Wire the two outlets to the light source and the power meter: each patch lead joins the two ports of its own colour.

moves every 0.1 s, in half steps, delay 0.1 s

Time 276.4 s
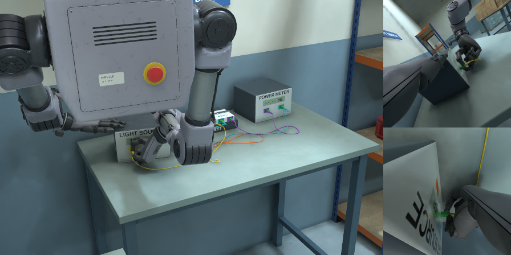C524 R438686621408514536502595469000t510540607i522557611m505545563r488543556l472540551e496639531 L411680627537591516414541468029t556396574i530357597m505347602r480356598l456378585e394616544

R495494510 Lm500518516r501505505
R495494512 Lr500504505
R495494516
R495492520 Lr501505506
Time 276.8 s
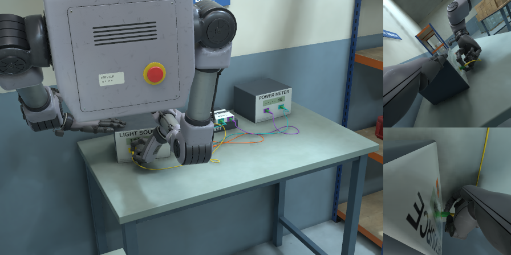C524 R438686621408514536502595469000t510540607i522556611m505545563r488543556l472540551e496639531 L411680627538591516414541468029t556396574i530357597m505346602r480355597l456378585e393616544

R495492518
hold
hold
R495492518
hold
hold
R495492518
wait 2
R498496508502500500500
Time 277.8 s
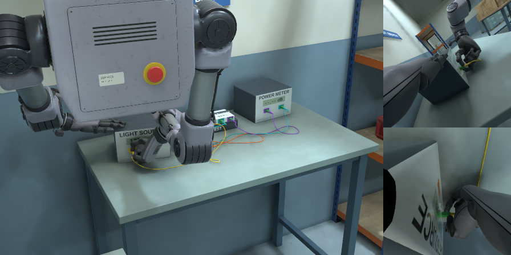C524 R438686622408514536502595469000t509540607i522556611m505545563r488543556l472540551e496639532 L411680627538591516415541467029t556396574i530357597m505346602r480355597l456378585e393616544

R500500498500500500500
R500500494
R500500492
hold
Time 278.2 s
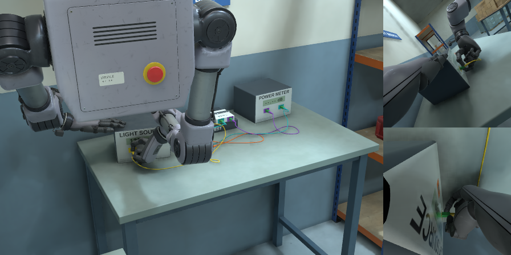C524 R438686622408514537502595469000t509540607i522556611m505545563r488543556l472540551e496639531 L411680627537591516414541468029t556396574i530357597m505347602r480356598l456378585e394616544

R500502492
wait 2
R500500496t509522485i498475479r500500501
R500500498t507511493i499486489m500499504r500498504l500499503
R500498498t505497500i500500497m500500506r500499505l501498507
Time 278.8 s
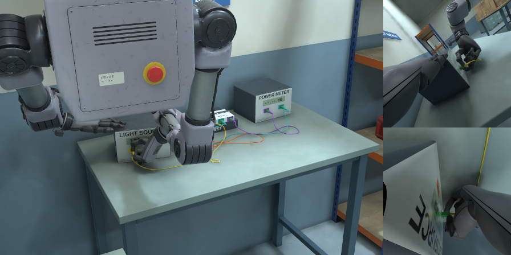C524 R438686622408514536502595469000t510540607i522556611m505545563r488543556l472540551e496639531 L411680627537591516414541469029t556396574i530357597m505347602r480356598l456378585e393616544

R502496498t504491502i501506499m500498508r500497507l500499506
R510496499t504490502i500506499m500499507r500498508l500499505 Li498516513
R522494495500498498500t502493501i500504499m500500505r500499507
R539488484506494496500t501498500r500500503 Lr500504505
